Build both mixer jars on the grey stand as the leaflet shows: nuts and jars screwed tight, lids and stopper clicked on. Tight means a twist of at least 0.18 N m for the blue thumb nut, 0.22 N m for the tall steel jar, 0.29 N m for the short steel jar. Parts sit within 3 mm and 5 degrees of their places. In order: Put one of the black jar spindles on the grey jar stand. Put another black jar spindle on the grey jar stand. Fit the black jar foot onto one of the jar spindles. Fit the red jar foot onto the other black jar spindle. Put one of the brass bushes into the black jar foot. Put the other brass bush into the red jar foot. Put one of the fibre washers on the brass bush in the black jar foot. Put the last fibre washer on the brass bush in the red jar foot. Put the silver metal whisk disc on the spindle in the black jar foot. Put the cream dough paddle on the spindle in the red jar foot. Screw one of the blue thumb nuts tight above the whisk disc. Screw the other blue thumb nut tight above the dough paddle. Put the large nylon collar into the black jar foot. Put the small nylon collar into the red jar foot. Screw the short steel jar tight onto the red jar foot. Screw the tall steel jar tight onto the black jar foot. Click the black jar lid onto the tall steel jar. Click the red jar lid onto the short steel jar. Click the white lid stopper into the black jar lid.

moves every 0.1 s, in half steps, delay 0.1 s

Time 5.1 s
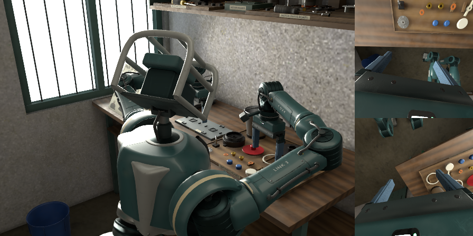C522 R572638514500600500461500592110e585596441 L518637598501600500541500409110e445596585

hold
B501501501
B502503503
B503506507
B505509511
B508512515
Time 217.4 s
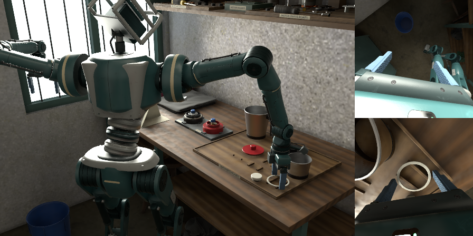C522 R594687548501600499502499400095e564565536 L339623654500600500600500495110e322559582

R500500500500500500460
R500500500500500500460
R500500500500500500460
R500500500500500500460
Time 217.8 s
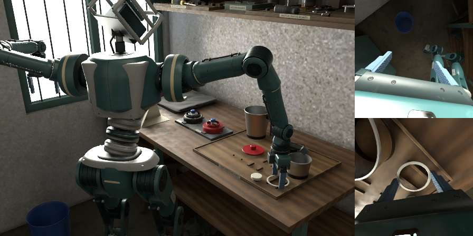C522 R594687548501600499502499400084e564565536 L339623654500600500600500495110e322559582

R500500500500500500490
R500500500500500500490
R500500500500500500490
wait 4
R500486500
R499472504
R492458519500494500500
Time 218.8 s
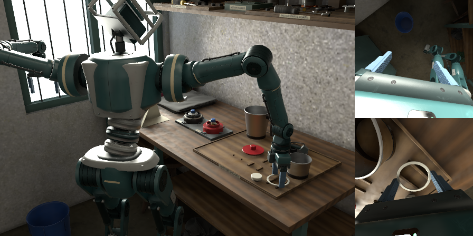C522 R594684548501600499502499400084e563562535 L339623654500600500600500495110e322559582

R485450542499488502500
R476458569499486502500e495466519
R469472586500484500500
R466482594500484500500
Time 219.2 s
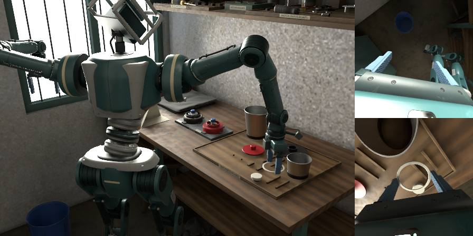C522 R590675562501600499512498401084e562555539 L339623654500600500600500495110e322559582

R466482597502484501500
R466482597502484501500
R467482595500484500500e516508518
R466482594500484500500
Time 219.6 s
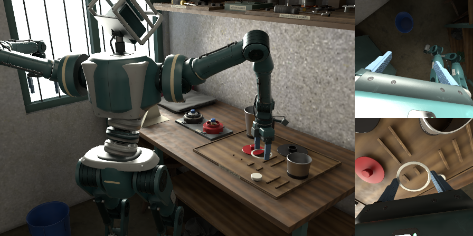C522 R583671583501600499524498403084e565554546 L339623654500600500600500495110e322559582

R464480595502484501500
R463480594502484501500
R463482594500484500500
R463482594500484500500
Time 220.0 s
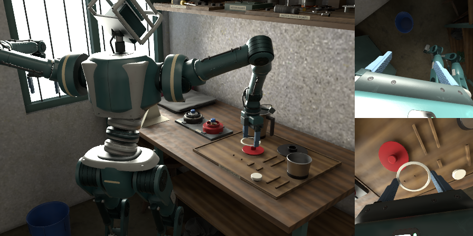C522 R575667604501600499535499406084e570561550 L339623654500600500600500495110e322559582

R463480594500482500500
R460480592502482501500
R459482593502484501500
R457484595501484498500
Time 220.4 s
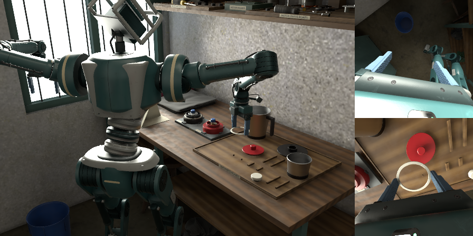C522 R566663624501600499547499412084e576577557 L339623654500600500600500495110e322559582

R456486593501484498500
R459490593500484500500
R459496593500484500500
R457504595500484500500e480600598
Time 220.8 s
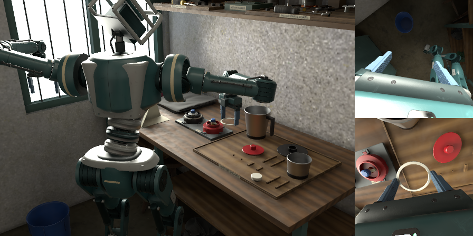C522 R557661645501600499557499418084e577606573 L339623654500600500600500495110e322559582

R457514595501482498500
R460524592501482498500
R462534589500484500500
R466542584502484501500
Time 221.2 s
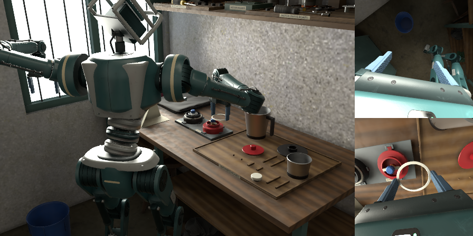C522 R548666664501600499567499425084e570620594 L339623654500600500600500495110e322559582

R470548574503486500500
R480548551503490500500
R488542529
R495528512
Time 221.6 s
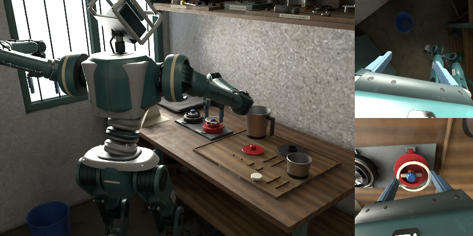C522 R543675676501600500572499431084e563626605 L339623654500600500600500495110e322559582

hold
hold
hold
hold
R501502498
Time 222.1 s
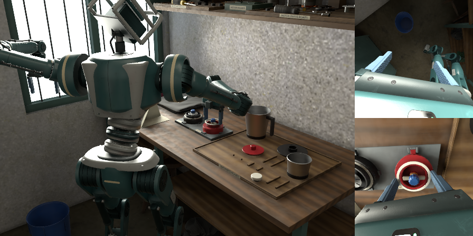C522 R543677677501600500572500431084e563626605 L339623654500600500600500495110e322559582

R500504497500490500500
R500506497500476500500
R500504500500466500500
R502504501500464500500
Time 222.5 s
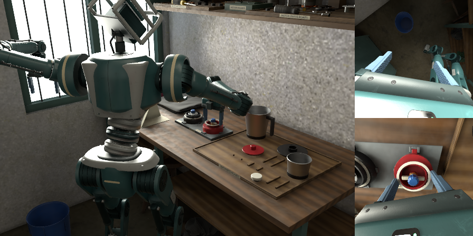C522 R543678676501600500582499443084e564626605 L339623654500600500600500495110e322559582

R500504500500464500500
R500506500500464500500
R500506500500464500500
R500508500500464500500
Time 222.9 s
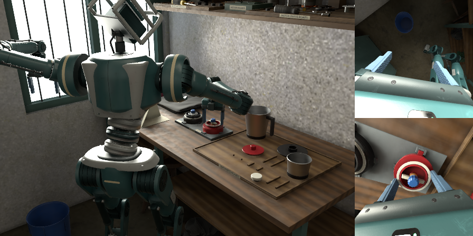C522 R543679676501600500594499467084e564625605 L339623654500600500600500495110e322559582

R499508502500472500500
R499508502500486500500
R500508500
R501508498
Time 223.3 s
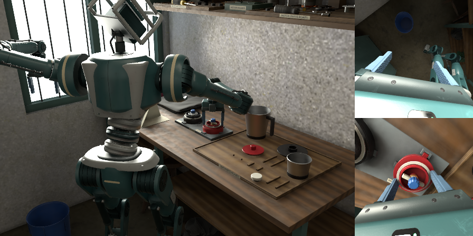C522 R543681676501600500598499480084e564625605 L339623654500600500600500495110e322559582

R500504500
hold
hold
R500500500500500500511
hold
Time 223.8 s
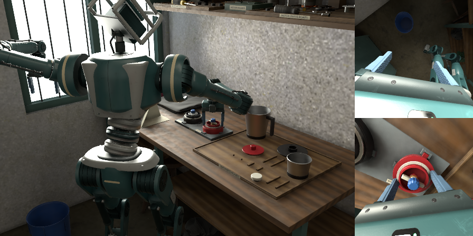C522 R543681676501600500598499479084e564625605 L339623654500600500600500495110e322559582

hold
hold
hold
hold
R500488500
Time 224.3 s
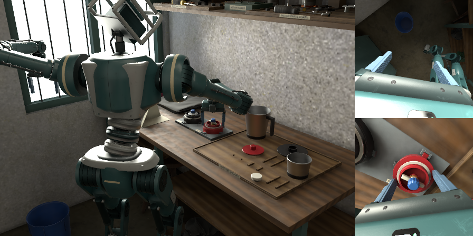C522 R543681676501600500598499480095e564625605 L339623654500600500600500495110e322559582

R501472498500498500516
R509448486500494500500
R517432473500492500500
R530428455500490500500
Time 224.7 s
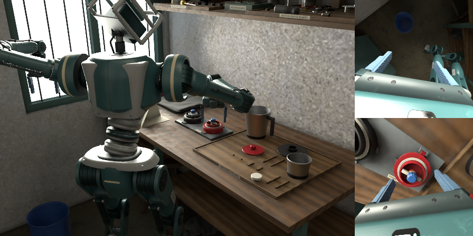C522 R545671674501600500599499483110e567621602 L339623654500600500600500495110e322559582

R540432440500486500500
R547436432499486502500
R548442428499486502500
R550454425498488499500
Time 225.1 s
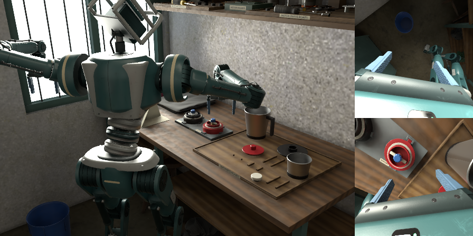C522 R554657660501600500600499493110e575611588 L339623654500600500600500495110e322559582

R555466418498488499500
R558478415499488502500
R556486414499486502500
R556494414499486502500
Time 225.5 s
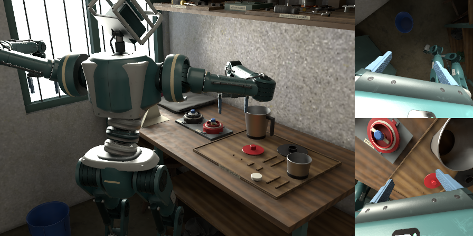C522 R567651642501600500600499503110e579595568 L339623654500600500600500495110e322559582

R556500414500488500500
R556506414500488500500
R558508413500488500500
R558510415499488502500
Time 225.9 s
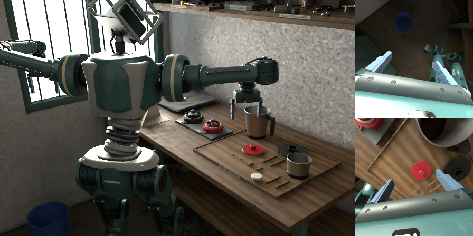C522 R579652623501600500599499512110e574573552 L339623654500600500600500495110e322559582

R558512415500488500500e469448456
R558514415500486500500
R559514414500486500500
R559514414498486499500
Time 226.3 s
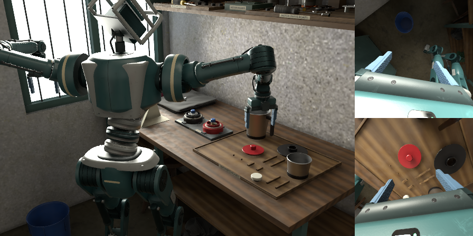C522 R591655604500600500597500522110e568563543 L339623654500600500600500495110e322559582

R558514415498488499500
R558514415500488500500
R558514415500486500500
R558514415500486500500
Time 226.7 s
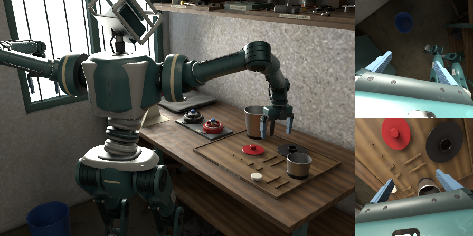C522 R604658585501600500595500532110e564561538 L339623654500600500600500495110e322559582

R558514415500486500500
R555518418498488499500e497522482
R552522426498488499500e500524487
R536530447500490500500
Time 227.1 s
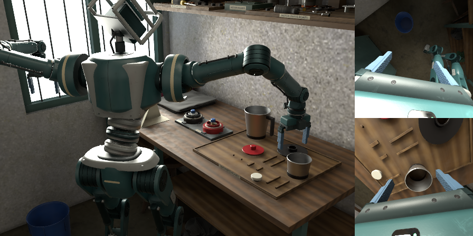C522 R616662567501600499592500540110e563564535 L339623654500600500600500495110e322559582

R520534470500492500500
R509522486
hold
hold
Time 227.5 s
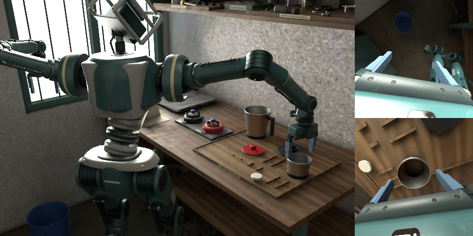C522 R619666563500600499590500544110e565567535 L339623654500600500600500495110e322559582

hold
hold
R500520500
R500536500
R500540500
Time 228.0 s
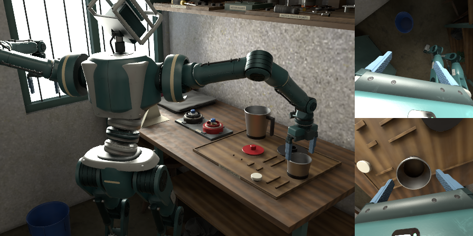C522 R618670563500600499590500544110e566569537 L339623654500600500600500495110e322559582

R500534500
R500520500
R499508502
hold
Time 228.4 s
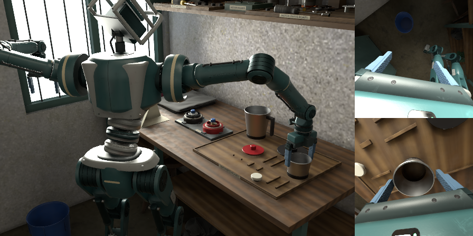C522 R619675563501600499590500544110e567571538 L339623654500600500600500495110e322559582

hold
R500500500500500500460
R500500500500500500460
R500500500500500500460
R500500500500500500460
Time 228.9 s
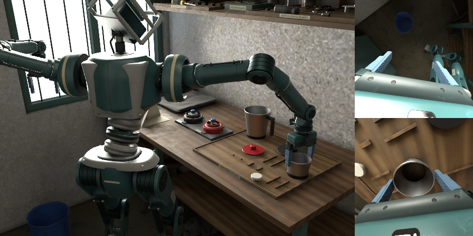C522 R618675563501600499590500544095e567571538 L339623654500600500600500495110e322559582

R500500500500500500490
R500500500500500500490
R500500500500500500490
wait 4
R500488500
R497474503500496500500
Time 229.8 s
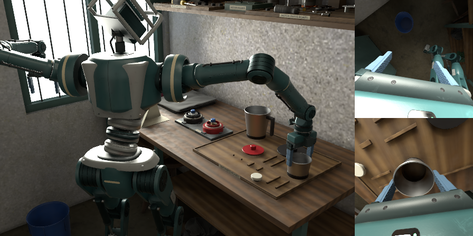C522 R618675563500600499590500544092e567571538 L339623654500600500600500495110e322559582

R486458520498478499500
R472450542500458500500
R456460565500448500500
R445478582500442500500e499494502
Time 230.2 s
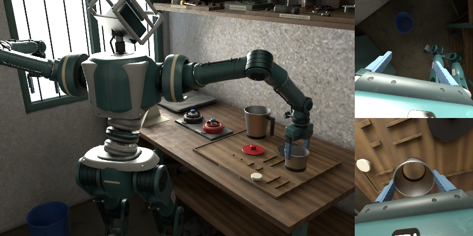C522 R614666570501600499579500562092e564566536 L339623654500600500600500495110e322559582

R440488588500440500500e506504508
R440488590502440501500e509508511
R440488588502440501500
R440488588500440500500
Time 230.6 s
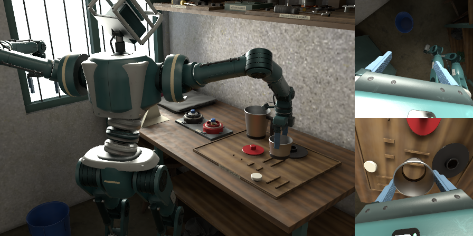C522 R602663589501600499544500590092e566567538 L339623654500600500600500495110e322559582

R440488588499440502500
R441488589500440503500
R441488589502440501500
R440488588500442500500
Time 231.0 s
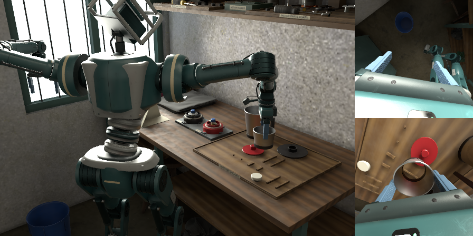C522 R589661608501600499500501600092e572573545 L339623654500600500600500495110e322559582

R440488588500442500500
R441488589502440501500
R441488589502440501500
R441490589500440500500
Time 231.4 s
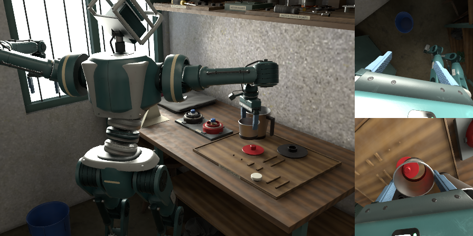C522 R577659625501600499462501592092e576581554 L339623654500600500600500495110e322559582

R441490589500440500500
R440490590500440500500
R440490590502440501500e498554595
R440492590502440501500e490546599
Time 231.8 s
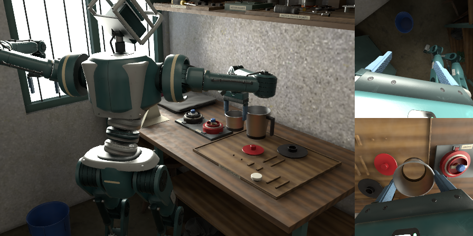C522 R563656647501600499421501562092e579599577 L339623654500600500600500495110e322559582

R441492589501440498500
R441498589500442500500
R444506586500444500500
R449518577502448501500
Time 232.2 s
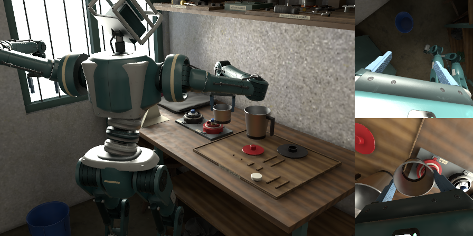C522 R550656667501600499402501522092e573608600 L339623654500600500600500495110e322559582

R464532553502466501500
R480538527500486500500
R492526509501496498500
R497508503
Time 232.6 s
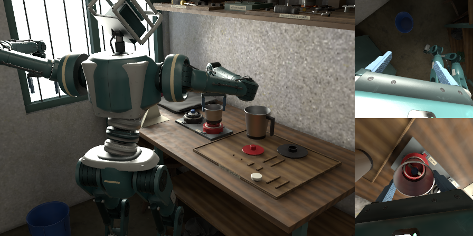C522 R543662677501600499400501500092e569611607 L339623654500600500600500495110e322559582

hold
hold
R500500500
R501502498
R501504498500508500500
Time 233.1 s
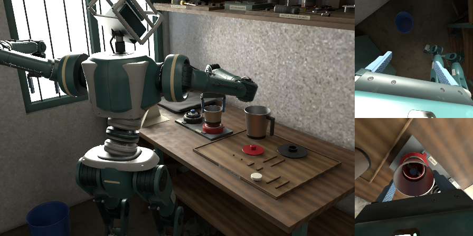C522 R543663677501600499400501500092e569611607 L339623654500600500600500495110e322559582

R500504500500524500500
R499504502500534500500
R500504500500536500500
R500504500500536500500
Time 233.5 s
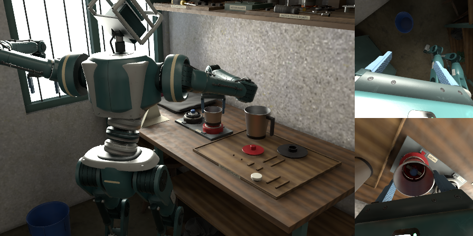C522 R543664677501600499402501522092e569612607 L339623654500600500600500495110e322559582

R500504500500538500500
R500502500502538501500
R500502500502536501500
R500502500500528500500
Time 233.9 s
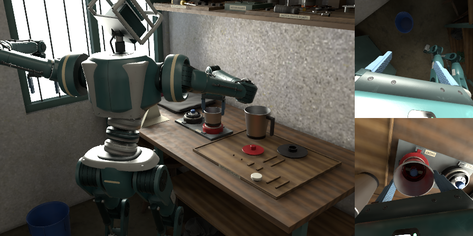C522 R543665677501600500412501548092e569613607 L339623654500600500600500495110e322559582

R500504500
hold
hold
R500500500
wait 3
R500502500500544500500
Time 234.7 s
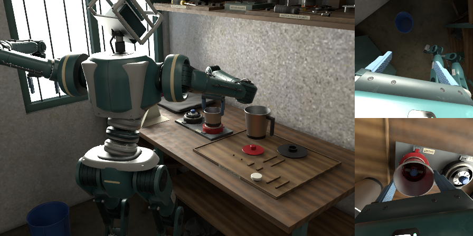C522 R543665677501600499415501553092e568614607 L339623654500600500600500495110e322559582

R500504500500588500500
R500504500500604500500
R500504500500604500500
R500504500500606500500
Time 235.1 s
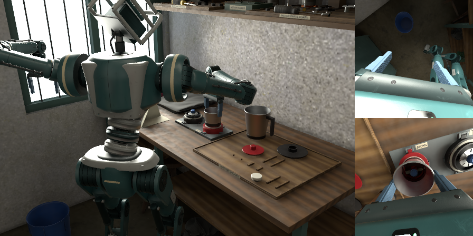C522 R543665677501600499461501592092e568615607 L339623654500600500600500495110e322559582

R500504500500606500500
R502504501500604500500
R502504501500604500500
R500504500500606500500
